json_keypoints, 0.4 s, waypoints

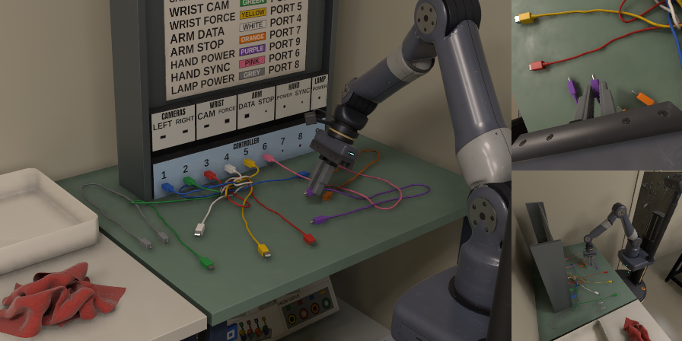R 533 12 58, 8 46 -88, 98 -18 0, 12. Base. Camera -600 1120 795, 71 -58 -40, -63 -78 2
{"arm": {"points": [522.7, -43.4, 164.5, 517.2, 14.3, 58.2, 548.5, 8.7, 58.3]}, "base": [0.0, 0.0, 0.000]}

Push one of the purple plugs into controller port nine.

{"arm": {"points": [571.1, -135.9, 185.2, 596.4, -86.2, 78.5, 612.5, -98.6, 78.4]}}
